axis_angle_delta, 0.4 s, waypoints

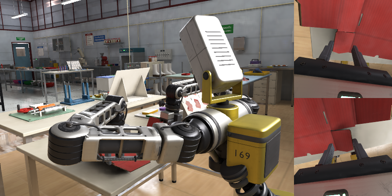R 342 -97 60, 12 4 -99, -1 -100 -5, 52. L 345 223 60, 12 -4 -99, -1 -100 4, 51. Base. Camera -320 743 432, 68 -71 -18, -73 -68 -3

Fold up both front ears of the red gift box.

right position: 0.2 -1.8 -3.2; rotation: 1.00 -0.03 -0.01 10.3; gripper: 5.1
left position: 0.2 1.8 -3.2; rotation: -1.00 0.02 0.01 10.0; gripper: 5.0
base: 0.0 0.0 0.0
